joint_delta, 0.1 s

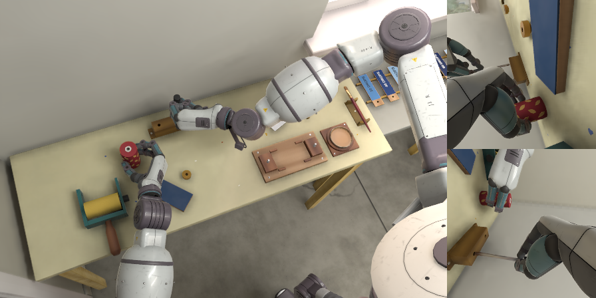R joints 121 38 -123 115 -11 -48 50, 800 -45 168, 87 -19 -45, 30 94 18, 0, tips 23 45 152, 25 68 154, 9 56 79. L joints 49 43 -42 111 22 -32 -46, 785 145 57, 90 16 -42, -17 99 0, 44, tips 21 -25 153, 30 -87 154, 5 -91 154. Torso joints 484. Base. Camera 312 326 1237, 24 -32 -91, -66 -74 8

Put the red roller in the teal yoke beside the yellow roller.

R495499499497494499503501t501505499i501494498m500499501 L500500500500500500500485t501483497i500511497m500507498 B500500500
